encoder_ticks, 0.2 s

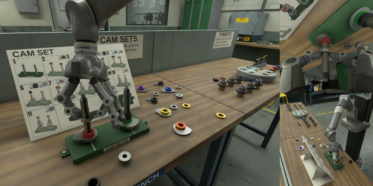R joints -22 45 9 77 -9 76 142, 579 368 106, -22 22 -95, -76 -65 3, 22, tips 0 -26 158, 30 97 176, 0 19 160, -30 94 176. Torso joints 769. Camera 206 516 362, 65 -63 -43, -68 -73 3
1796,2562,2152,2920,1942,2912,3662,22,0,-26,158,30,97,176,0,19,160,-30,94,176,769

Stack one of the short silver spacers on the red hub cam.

1850,2604,2187,2911,1996,2916,3597,8,0,-22,156,30,97,176,0,12,157,-30,94,176,769
